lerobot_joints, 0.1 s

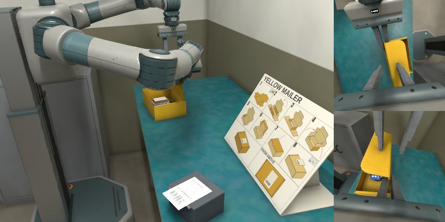R joints 81 49 -90 109 110 -48 -42, 568 -83 165, -1 71 -71, 100 1 0, 11. L joints 101 15 -93 99 100 -88 -6, 558 -18 246, 0 0 -100, -100 0 0, 51. Torso joints 719. Base. Camera 232 -1268 612, 20 88 -44, 97 -24 -5
{"right_j1.pos": 80.5, "right_j2.pos": 48.9, "right_j3.pos": -90.2, "right_j4.pos": 109.1, "right_j5.pos": 109.9, "right_j6.pos": -47.7, "right_j7.pos": -42.1, "right_grip.pos": 9, "left_j1.pos": 101.0, "left_j2.pos": 14.5, "left_j3.pos": -93.2, "left_j4.pos": 98.7, "left_j5.pos": 100.4, "left_j6.pos": -87.7, "left_j7.pos": -6.4, "left_grip.pos": 40, "t1.pos": 719.0, "forward.pos": 0.0, "left.pos": 0.0, "turn_left.pos": 0.0}

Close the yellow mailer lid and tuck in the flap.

{"right_j1.pos": 80.7, "right_j2.pos": 49.1, "right_j3.pos": -90.2, "right_j4.pos": 109.3, "right_j5.pos": 109.9, "right_j6.pos": -47.6, "right_j7.pos": -41.3, "right_grip.pos": 6, "left_j1.pos": 99.7, "left_j2.pos": 14.6, "left_j3.pos": -94.0, "left_j4.pos": 99.3, "left_j5.pos": 98.9, "left_j6.pos": -86.9, "left_j7.pos": -6.0, "left_grip.pos": 40, "t1.pos": 718.8, "forward.pos": 0.0, "left.pos": 0.0, "turn_left.pos": 0.0}
